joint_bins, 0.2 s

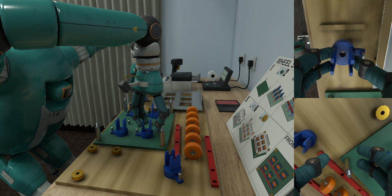R joints 127 68 -88 92 105 -86 -94, 564 -195 868, -1 1 -100, -81 58 1, 40, tips 0 -29 145, 12 28 146, -12 28 146. L joints 137 95 -105 130 -79 76 55, 411 275 831, 0 0 -100, 100 -7 0, 23, tips 0 19 144, 12 -20 146, -12 -21 146. Torso joints 332. Base. Camera 669 -655 1083, -22 93 -29, 97 22 -4

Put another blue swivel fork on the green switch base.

125 123 124 90 128 127 133 81 128 128 128 128 128 128 128 128 128 142 121 139 120 146 144 98 16 128 129 129 128 127 128 128 127 129 128 128 128 128
